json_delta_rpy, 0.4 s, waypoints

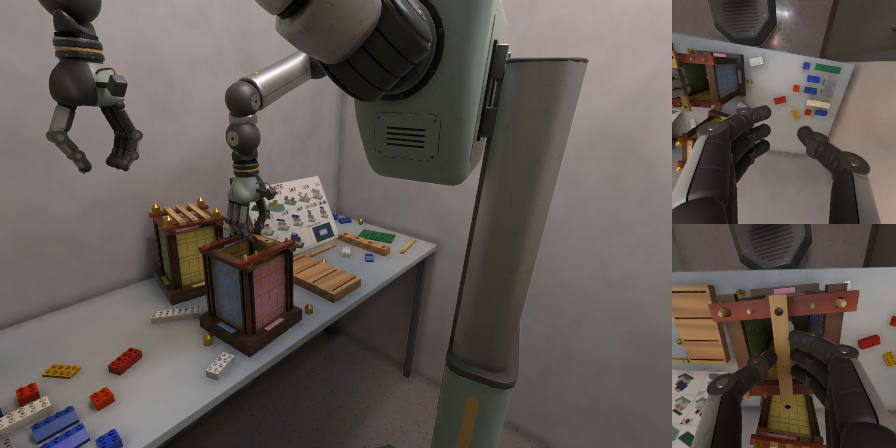R 449 23 279, -2 -3 -100, 14 99 -3, 14, tips 0 -17 145, 23 14 147, 0 14 146, -23 14 146. L 500 318 492, 1 -1 -100, 13 99 -1, 31, tips 0 25 145, 23 -23 147, 0 -23 147, -23 -24 147. Base. Camera -96 644 604, 42 -84 -34, -89 -46 4

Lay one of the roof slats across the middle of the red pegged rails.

{"right": {"position": {"x": -0.5, "y": -0.5, "z": -13.7}, "rotation": {"roll": 0.1, "pitch": 0.2, "yaw": 0.2}, "grip": 0.00, "thumb": {"thumb_x": 0.0, "thumb_y": 5.7, "thumb_z": -1.9}, "index": {"index_x": 0.0, "index_y": -3.5, "index_z": -1.0}, "middle": {"middle_x": 0.0, "middle_y": -1.1, "middle_z": -0.3}, "ring": {"ring_x": 0.0, "ring_y": -4.0, "ring_z": -1.2}}, "left": {"position": {"x": 0.2, "y": -0.2, "z": 0.0}, "rotation": {"roll": 0.1, "pitch": 0.0, "yaw": 0.0}, "thumb": {"thumb_x": 0.0, "thumb_y": 0.8, "thumb_z": -0.1}, "index": {"index_x": 0.0, "index_y": 0.6, "index_z": -0.1}, "middle": {"middle_x": 0.0, "middle_y": 0.6, "middle_z": -0.1}, "ring": {"ring_x": 0.0, "ring_y": -0.1, "ring_z": -0.1}}, "base": {"forward": -0.1, "left": -0.1, "turn_left": 0.0}}
